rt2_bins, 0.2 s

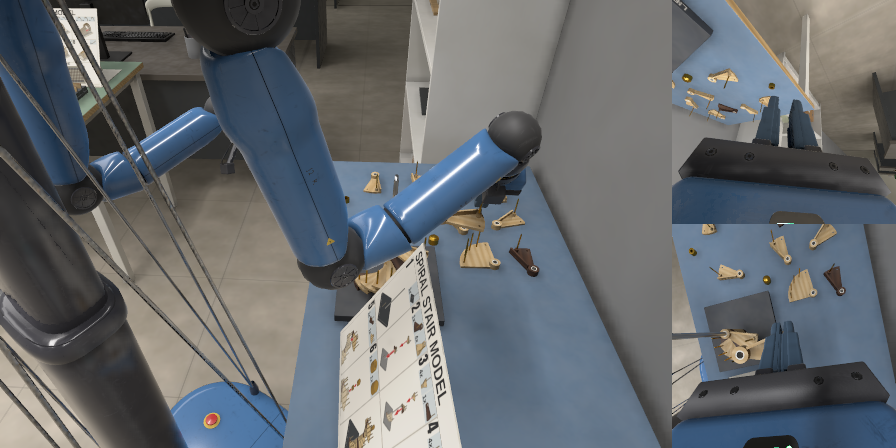R 509 -351 1019, 44 23 -87, 47 -88 1, 3. L 464 148 933, 52 -10 -85, 18 98 0, 16. Base. Camera -225 -547 1544, 62 46 -64, 59 -81 -2

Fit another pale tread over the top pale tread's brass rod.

0 122 153 161 127 127 114 255 128 128 128 128 128 128 212 128 128 128
